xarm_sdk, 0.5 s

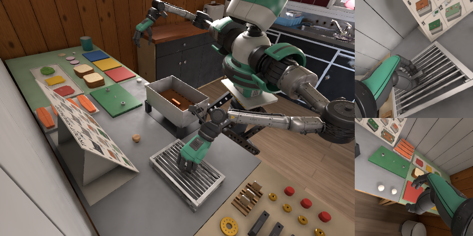R 486 -399 233, 0 0 -100, 96 27 0, 54, tips 15 12 124, 24 81 126, 6 81 125, -10 40 66, -22 40 59. L 473 368 63, 0 0 -100, -91 -41 1, 8, tips 15 -36 124, 23 -60 124, 7 -58 125, -10 -41 64, -21 -40 57. Base. Camera 670 735 638, -27 -71 -65, -95 30 7
right.set_servo_cartesian([486.4, -398.5, 233.3, -179.8, 0.2, 105.7])
right.set_gripper_position(474)
right.move_thumb(15.1, 12.5, 124.5)
right.move_index(23.7, 80.7, 125.6)
right.move_middle(6.3, 81.3, 124.8)
right.move_ring(-9.8, 39.9, 66.1)
right.move_little(-21.6, 39.6, 59.1)
left.set_servo_cartesian([473.4, 368.0, 62.8, 179.7, -0.1, -65.9])
left.set_gripper_position(75)
left.move_thumb(15.3, -35.8, 123.7)
left.move_index(22.8, -60.2, 124.3)
left.move_middle(6.5, -58.3, 125.4)
left.move_ring(-9.9, -40.5, 63.5)
left.move_little(-21.4, -39.6, 57.3)
base.move(0.0, 0.0, 0.0)

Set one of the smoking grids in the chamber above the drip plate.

right.set_servo_cartesian([486.4, -398.6, 233.3, -179.8, 0.2, 105.7])
right.set_gripper_position(477)
right.move_thumb(15.1, 12.7, 124.5)
right.move_index(23.7, 80.9, 125.6)
right.move_ring(-9.8, 39.8, 66.1)
right.move_little(-21.4, 39.6, 58.8)
left.set_servo_cartesian([474.2, 367.9, 154.3, 179.7, -0.2, -65.9])
left.set_gripper_position(0)
left.move_thumb(15.8, -47.7, 119.8)
left.move_index(22.9, -55.4, 123.5)
left.move_middle(5.6, -48.3, 121.5)
left.move_ring(-9.9, -40.5, 59.3)
left.move_little(-20.9, -40.1, 53.4)
base.move(0.1, -0.1, 0.0)
